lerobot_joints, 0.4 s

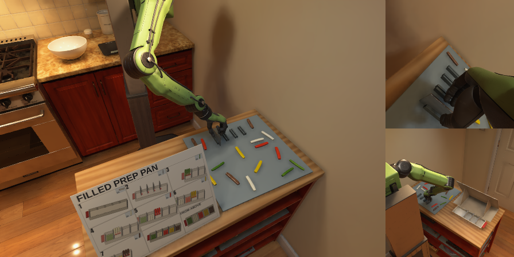R joints -47 48 95 -11 35, 220 -442 57, 2 -21 -98, 99 13 -1, 23, tips 15 28 125, 24 65 126, 6 66 126, -10 40 66. Torso joints 916. Base. Camera -100 -1145 830, 20 69 -69, 96 -28 -1
{"j1.pos": -47.3, "j2.pos": 48.4, "j3.pos": 94.5, "j4.pos": -11.4, "j5.pos": 35.0, "grip.pos": 24, "thumb_x.pos": 15.3, "thumb_y.pos": 27.8, "thumb_z.pos": 124.7, "index_x.pos": 23.5, "index_y.pos": 65.4, "index_z.pos": 125.5, "middle_x.pos": 6.4, "middle_y.pos": 65.9, "middle_z.pos": 125.7, "ring_x.pos": -9.7, "ring_y.pos": 40.3, "ring_z.pos": 66.2, "t1.pos": 916.0, "forward.pos": 0.0, "left.pos": 0.0, "turn_left.pos": 0.0}

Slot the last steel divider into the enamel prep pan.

{"j1.pos": -45.8, "j2.pos": 46.0, "j3.pos": 92.9, "j4.pos": -11.1, "j5.pos": 32.2, "grip.pos": 24, "thumb_x.pos": 15.3, "thumb_y.pos": 27.9, "thumb_z.pos": 124.7, "index_x.pos": 23.5, "index_y.pos": 65.5, "index_z.pos": 125.5, "middle_x.pos": 6.4, "middle_y.pos": 65.9, "middle_z.pos": 125.7, "ring_x.pos": -9.7, "ring_y.pos": 40.3, "ring_z.pos": 66.2, "t1.pos": 916.0, "forward.pos": 0.0, "left.pos": 0.0, "turn_left.pos": 0.0}
